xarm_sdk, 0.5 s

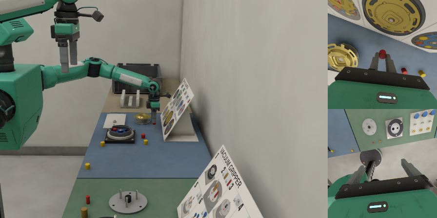R 394 -368 549, 0 0 -100, 0 -100 0, 110. L 675 496 61, 0 -1 -100, 18 -98 1, 20. Base. Camera 613 -1372 743, 6 95 -31, 100 -5 3
right.set_servo_cartesian([393.6, -367.9, 548.6, -179.9, 0.2, 0.0])
right.set_gripper_position(850)
left.set_servo_cartesian([674.7, 495.6, 61.3, 179.7, 0.2, 10.1])
left.set_gripper_position(158)
base.move(0.0, 0.0, 0.0)

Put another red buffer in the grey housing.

right.set_servo_cartesian([392.7, -368.4, 548.7, -179.9, 0.1, 0.0])
left.set_servo_cartesian([594.2, 438.2, 103.8, 180.3, 0.5, 20.8])
left.set_gripper_position(0)
